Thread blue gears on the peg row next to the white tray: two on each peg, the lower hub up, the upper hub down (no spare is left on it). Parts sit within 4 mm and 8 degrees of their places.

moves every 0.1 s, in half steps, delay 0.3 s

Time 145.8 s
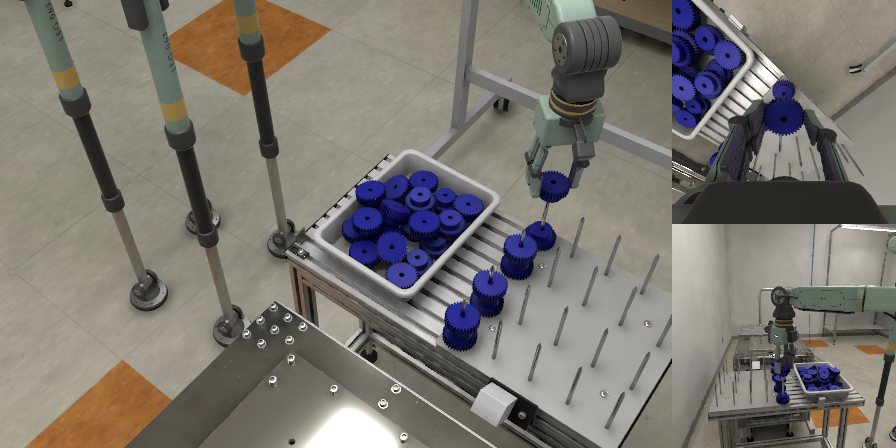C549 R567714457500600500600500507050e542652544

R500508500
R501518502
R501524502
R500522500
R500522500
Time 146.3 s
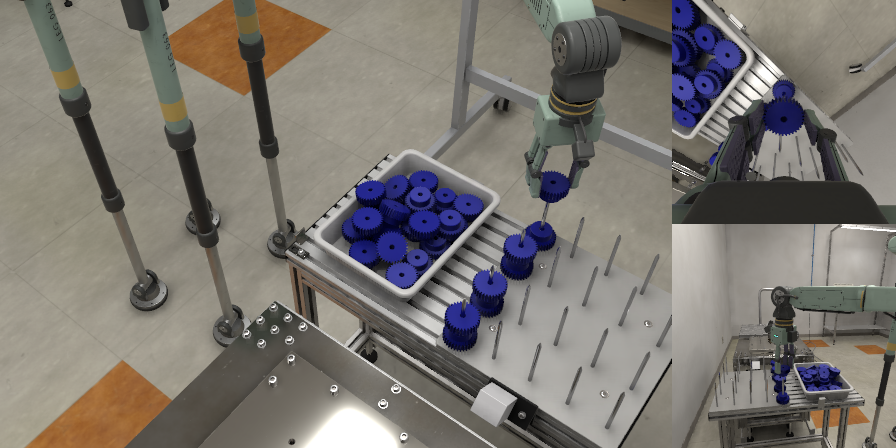C549 R567715457500600500600500507050e542653544

R500528500
R500542500
R500556500
R500556500
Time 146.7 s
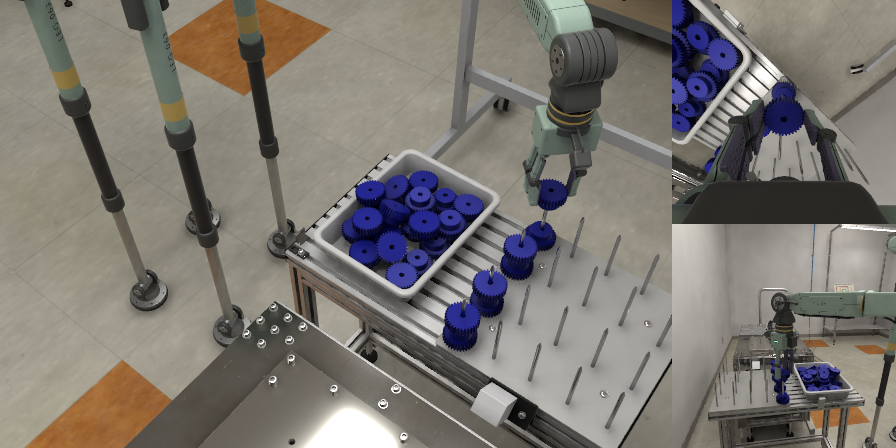C549 R567720457500600500600500507050e542655544

R500548500
R500532500
R500520500
R500510500
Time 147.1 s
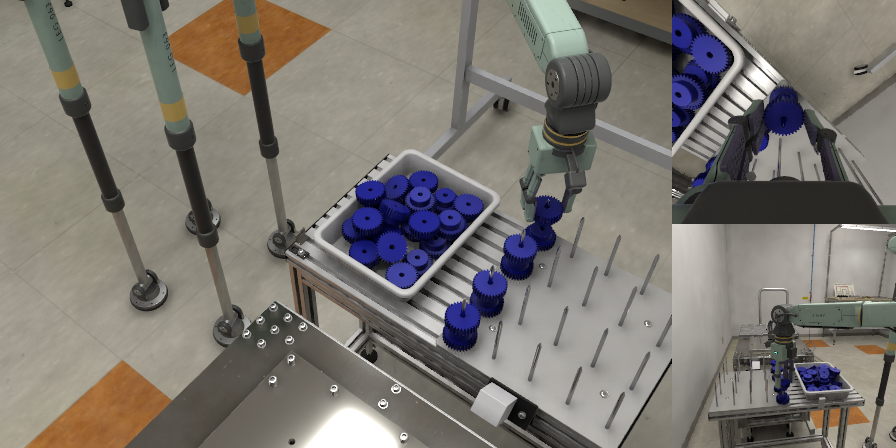C549 R567731457500600500600500507050e542661544

hold
hold
R500502500500500500511
hold
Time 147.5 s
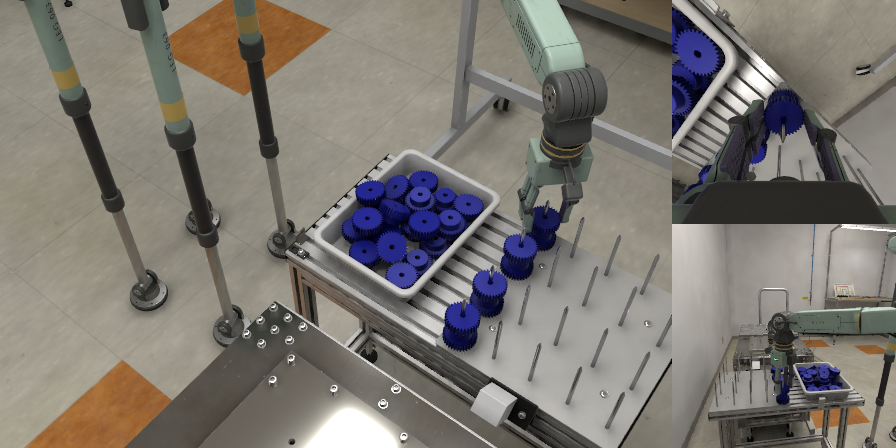C549 R567734457500600500600500507050e542662544

hold
hold
R500492500
R500480500e501496497
